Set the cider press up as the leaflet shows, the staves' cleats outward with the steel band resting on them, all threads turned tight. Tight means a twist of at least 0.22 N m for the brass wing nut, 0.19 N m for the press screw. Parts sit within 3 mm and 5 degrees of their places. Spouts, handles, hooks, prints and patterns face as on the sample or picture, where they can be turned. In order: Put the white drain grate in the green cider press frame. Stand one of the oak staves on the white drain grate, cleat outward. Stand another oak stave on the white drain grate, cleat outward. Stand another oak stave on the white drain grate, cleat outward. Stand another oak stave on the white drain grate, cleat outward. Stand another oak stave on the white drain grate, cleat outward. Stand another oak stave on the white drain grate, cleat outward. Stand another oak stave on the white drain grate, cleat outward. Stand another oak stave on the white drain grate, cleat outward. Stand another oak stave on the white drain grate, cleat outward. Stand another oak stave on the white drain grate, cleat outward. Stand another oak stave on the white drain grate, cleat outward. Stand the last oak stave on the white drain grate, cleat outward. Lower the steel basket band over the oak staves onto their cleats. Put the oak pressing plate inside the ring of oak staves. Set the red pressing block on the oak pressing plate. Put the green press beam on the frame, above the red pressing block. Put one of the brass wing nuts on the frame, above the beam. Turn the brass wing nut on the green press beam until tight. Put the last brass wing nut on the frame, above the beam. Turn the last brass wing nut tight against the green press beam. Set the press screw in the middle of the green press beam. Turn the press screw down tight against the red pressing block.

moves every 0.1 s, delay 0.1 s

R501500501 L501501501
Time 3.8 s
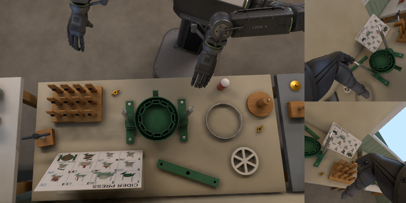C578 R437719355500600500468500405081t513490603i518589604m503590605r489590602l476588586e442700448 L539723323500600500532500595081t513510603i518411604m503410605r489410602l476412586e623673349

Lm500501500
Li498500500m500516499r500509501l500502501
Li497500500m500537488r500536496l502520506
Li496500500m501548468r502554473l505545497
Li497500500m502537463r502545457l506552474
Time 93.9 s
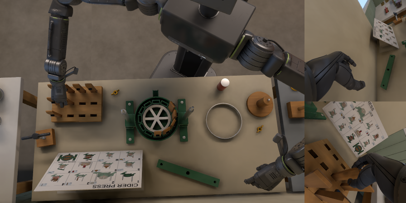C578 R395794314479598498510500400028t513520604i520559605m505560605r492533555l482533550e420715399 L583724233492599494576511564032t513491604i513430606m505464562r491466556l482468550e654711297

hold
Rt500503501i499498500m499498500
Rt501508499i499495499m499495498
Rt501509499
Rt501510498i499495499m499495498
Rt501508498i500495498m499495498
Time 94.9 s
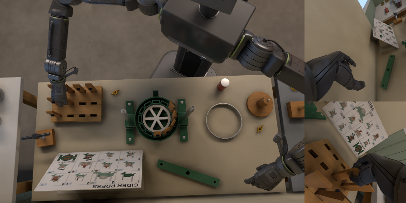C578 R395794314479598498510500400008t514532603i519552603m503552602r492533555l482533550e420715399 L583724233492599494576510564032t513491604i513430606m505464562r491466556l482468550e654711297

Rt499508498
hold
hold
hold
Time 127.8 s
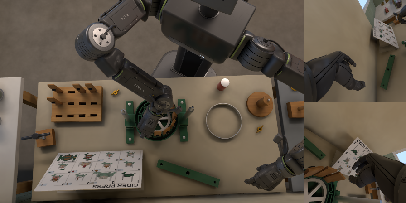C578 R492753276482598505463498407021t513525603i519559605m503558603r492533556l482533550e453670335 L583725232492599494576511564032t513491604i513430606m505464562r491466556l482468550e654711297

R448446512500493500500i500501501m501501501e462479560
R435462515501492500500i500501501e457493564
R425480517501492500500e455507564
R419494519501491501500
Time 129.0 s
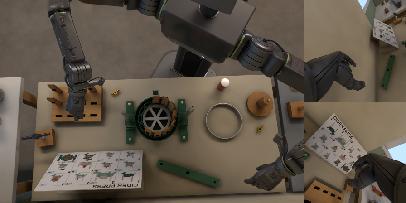C578 R423747294481598501490499401028t513519604i520560606m506559605r492533556l482533550e420694391 L583724233492599494576511564032t513491604i513430606m505464562r491466556l482468550e654711297

R431543534500491501500e499530529
R431544534500491502500
R433546534500491502500
R435546532500491502500
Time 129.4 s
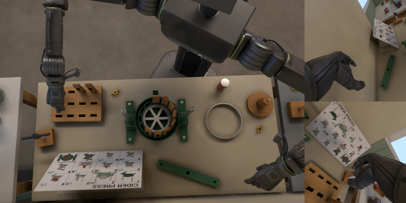C578 R401761304480598500500500400028t513519604i520560606m506559605r492533556l482533550e420702399 L583724233492599494576511564032t513491604i513430606m505464562r491466556l482468550e654711297

R444545528500492502500
R455541522500493502500
R472537514
R486531508
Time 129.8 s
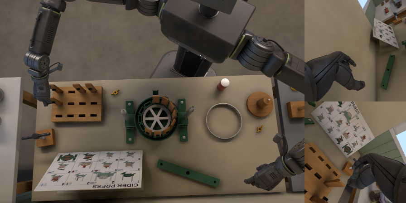C578 R383775312480598498509500400028t513519604i520560606m506559605r492533556l482533550e420708397 L583724233492599493576511564032t513491604i513430606m505464562r491466556l482468550e654711297

R495521504
hold
R500504501500500501500
hold
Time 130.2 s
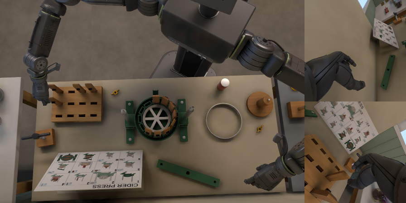C578 R380782313479598498510500401028t513519604i520560606m506559605r492533556l482533550e419710396 L583724233492599494576511564032t513491604i513430606m505464562r491466556l482468550e654711297

hold
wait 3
R501501500
hold
hold
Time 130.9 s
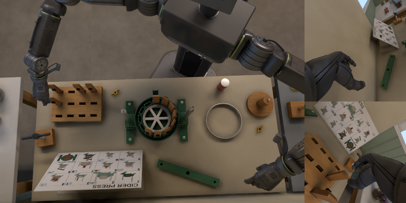C578 R380782313478598498510500401028t513519604i520560606m506559605r492533556l482533550e419710396 L583724233492599494576510564032t513491604i513430606m505464562r491466556l482468550e654711297

R501500500
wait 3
R501509501
R501517501
R501525501
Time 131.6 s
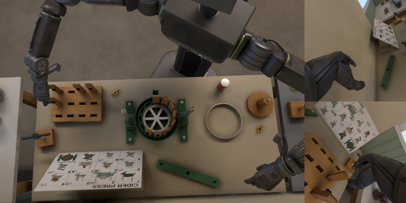C578 R381784313478598498510500401028t513519604i520560606m506559605r492533556l482533550e419711395 L583724233492599494576511564032t513491604i513430606m505464562r491466556l482468550e654711297

R500527501
R500527501e500508491
R500524501
R500517501
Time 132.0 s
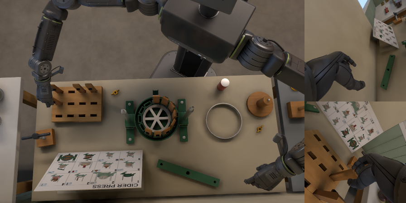C578 R381792313478598498510500401028t513519604i520560606m506559605r492533556l482533550e419714392 L583724233492599493576511564032t513491604i513430606m505464562r491466556l482468550e654711297

hold
hold
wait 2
Rt500503501i499498500m499498501
Rt501509499i499495499m499495499
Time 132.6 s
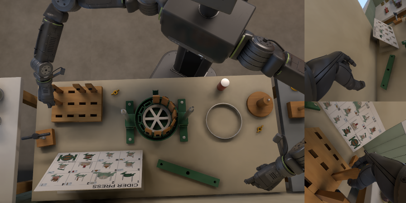C578 R381794313478598498510500401028t513519604i520560606m506559605r492533556l482533550e419715391 L583724233492599494576510564032t513491604i513430606m505464562r491466556l482468550e654711297

Rt501510498
Rt501510498i500495499m499495498
Rt501509498i500495499m499495498
Rt501507499i500495499
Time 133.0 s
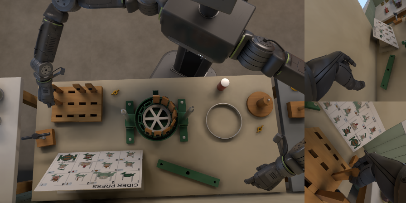C578 R381794313478598498510500401012t514530603i519554605m504554604r492533556l482533550e419715391 L583724233492599494576510564032t513491604i513430606m505464562r491466556l482468550e654711297

Rt501507498i500495499m499496498
Rt500509497m499496498
Rt500510497m499496498
Rm500496498
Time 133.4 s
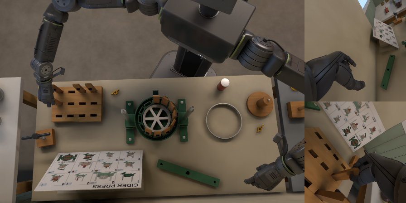C578 R381794313478598498510500401007t514532603i519552605m503551603r492533556l482533550e419715391 L583724233492599494576510564032t513491604i513430606m505464562r491466556l482468550e654711297

Ri499495498
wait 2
R500488501
R501475501
R502461500500502500500
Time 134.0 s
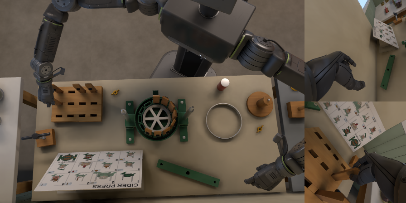C578 R380793313478598498510500400007t514533603i519553604m503551603r492533556l482533550e419713393 L583724233492599494576510564032t513491604i513430606m505464562r491466556l482468550e654711297

R506452498500505500500
R516446492500509500500
R529442484500514500500
R545445474500517500500
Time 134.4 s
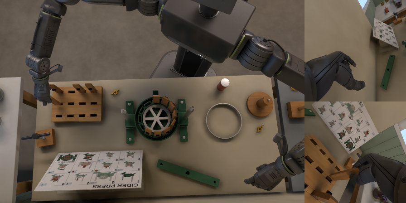C578 R383777312478598500504501400007t514533603i519553604m503551602r492533556l482533550e420706398 L583724233492599494576510564032t513491604i513430606m505464562r491466556l482468550e654711297

R556450467500519500500
R564458462499520501500
R568464460499520501500
R571470459499520500500
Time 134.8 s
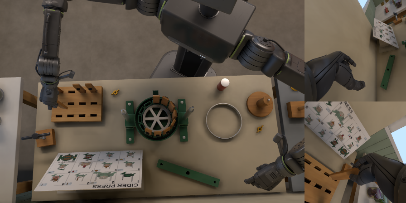C578 R402762302478598505484501401007t514533603i519553604m503551602r492533556l482533550e420700394 L583724233492599494576510564032t513491604i513430606m505464562r491466556l482468550e654711297

R573474458499519500500e503476444
R576477459499519500500e507475437
R577479461499519500500e515470429
R580481465500519500500e523467426
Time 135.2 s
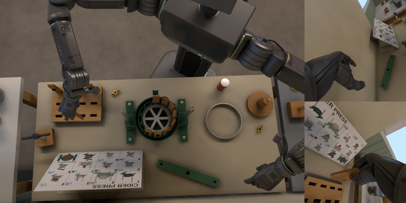C578 R425753289479597509463501407007t514533603i519553604m503551602r492533556l482533550e422693374 L583724233492599494576510564032t513491604i513430606m505464562r491466556l482468550e654711297

R582483469500519499500e536457423
R584486475500519500500e551446425
R585490483500519500500e566440429
R586497495500520500500e578441437
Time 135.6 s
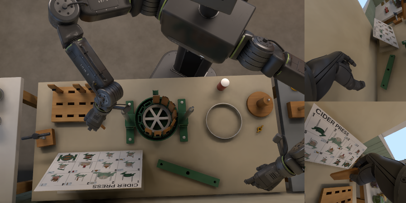C578 R452747279482598513444501417007t514533603i519553604m503551602r492533556l482533550e436677350 L583724232492599494576510564032t513491604i513430606m505464562r491466556l482468550e654711297

R584504505500520500500e585448446
R575515511500520500500e576469454
R562526513500518500500e565488460
R542538510500515500500e546507465
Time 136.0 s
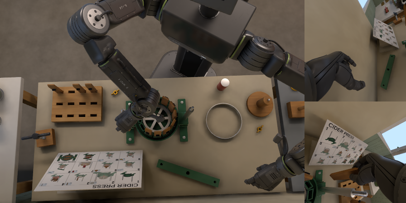C578 R479749280485597517427500431007t514533603i519553604m503551602r492533556l482533550e461665334 L583724232492599494576510564032t513491604i513430606m505464562r491466556l482468550e654711297

R524546507500511500500
R510546504e511528475
R504540502e503528481
R501527502
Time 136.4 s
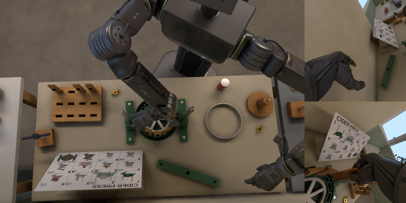C578 R487763282486597519420500440007t514533603i519553604m503551602r492533556l482533550e468672325 L583724232492599494576511564032t513491604i513430606m505464562r491466556l482468550e654711297

hold
hold
hold
hold
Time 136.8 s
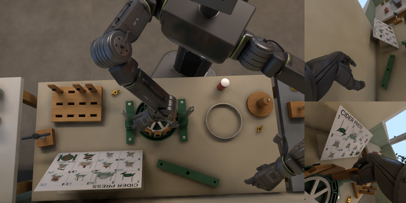C578 R488768282487597519420500440007t514533603i519553604m503551602r492533556l482533550e468675323 L583724232492599494576511564032t513491604i513430606m505464562r491466556l482468550e654711297

hold
hold
hold
R499501502
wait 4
R499500502500500497500
R498500502500499494500
R498501502
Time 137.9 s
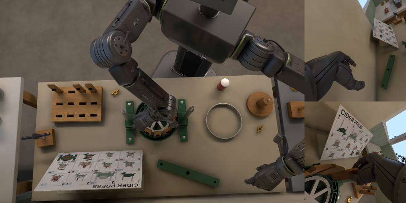C578 R487768282488598519420502440007t514533603i519553604m503551602r492533556l482533550e467675324 L583724232492599494576511564032t513491604i513430606m505464562r491466556l482468550e654711297

R499503502
R500505501
R500507501
R500508501
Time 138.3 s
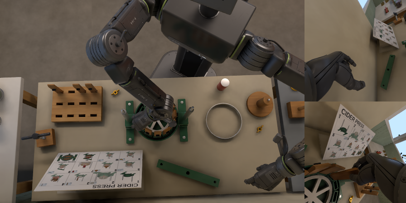C578 R487769282492598519420505440007t514533603i519553604m503551602r492533556l482533550e465675324 L583724232492599494576511564032t513491604i513430606m505464562r491466556l482468550e654711297

R499508501
R499508501
R500508502
R500508502
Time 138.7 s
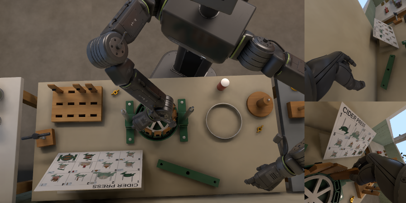C578 R487771282492598519420505440007t514533603i519553604m503551602r492533556l482533550e465677323 L583724232492599494576511564032t513491604i513430606m505464562r491466556l482468550e654711297

R500508502
R499508501
R499508501
R500508501
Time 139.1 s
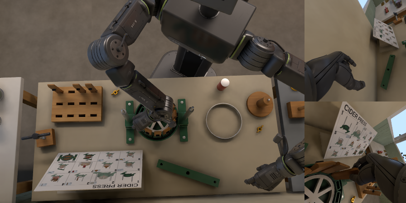C578 R487774282492598519420505440007t514533603i519553604m503551602r492533556l482533550e465679323 L583724232492599494576511564032t513491604i513430606m505464562r491466556l482468550e654711297

R500508501
R500508501
R500508502
R500507502
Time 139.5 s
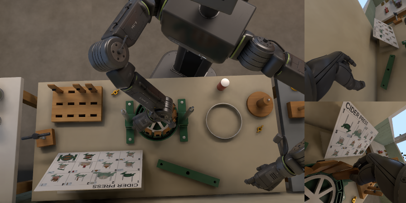C578 R487776282492598519420505440007t514533603i519553604m503551602r492533556l482533550e466681322 L583724232492599494576511564032t513491604i513430606m505464562r491466556l482468550e654711297

hold
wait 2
Rt500507498i500496499m500497499
R499499501t500502500i500499500m500499500
R499489501t500499500i500501500m500501500
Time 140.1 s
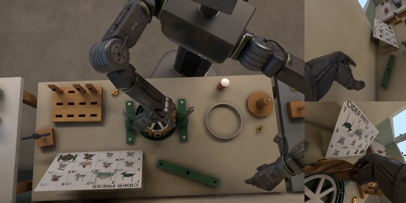C578 R487777282492598519420505440007t514532603i519553604m503551602r492533556l482533550e466681321 L583724232492599494576511564032t513491604i513430606m505464562r491466556l482468550e654711297

R499476501t500499500i500501500m500501500e499482509
R499462501499498500500t500498500i500502500m500502500e497473515
R499452502500496500500t500498500i500503500m500503500e495466521
R496439503500492500500t500494500i500505500m500505500e489460531
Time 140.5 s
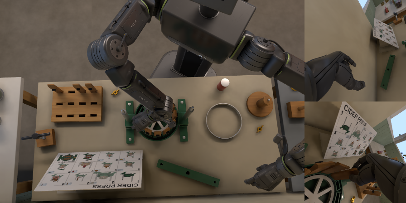C578 R487769282491598518421504439011t514530604i519555605m503553603r492533556l482533550e465674325 L583725232492599494576510564032t513491604i513430606m505464562r491466556l482468550e654711297

R490430505500489500500t499491500m501505501e484456541
R480426509500486501500t499491501i501502501m502504502e476457552
R468430513500485501500i501501501e473460560
R454443518500484501500e465471565
